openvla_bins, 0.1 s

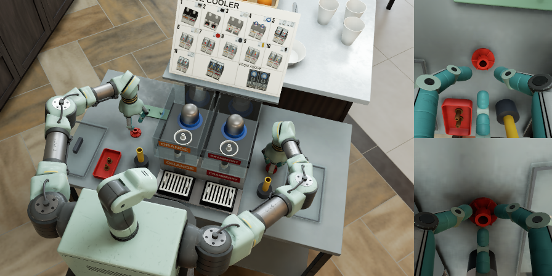R 263 111 1712, -4 54 84, 65 65 -39, 35, tips 0 -25 147, 22 13 147, -22 13 147. L -298 -67 1730, -5 54 84, 93 -27 23, 35, tips 0 25 147, 22 -13 147, -22 -13 147. Base. Camera 1512, 4 -54 -84

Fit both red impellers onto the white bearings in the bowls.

128 128 128 128 128 128 62 128 128 128 128 128 128 128 128 128 128 133 135 128 128 128 62 128 128 128 128 128 128 128 128 128 128 128 128
